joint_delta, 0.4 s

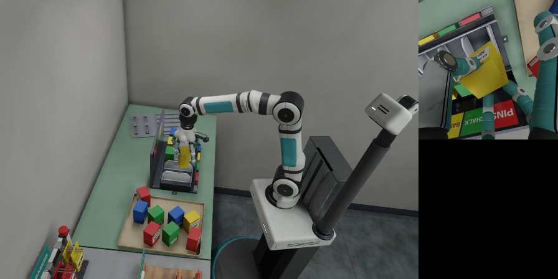R joints 31 10 105 1 64 -34, 477 -248 246, 1 1 -100, 100 5 1, 46, tips 0 -31 146, 90 -29 145, 17 25 147, -19 26 146, -89 -29 145. Torso joints 683. Base. Camera 654 774 1228, -21 -73 -65, -98 16 13

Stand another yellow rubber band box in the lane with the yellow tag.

R625520485537441443485t500509496i499500500m495493497r504494497l500500500
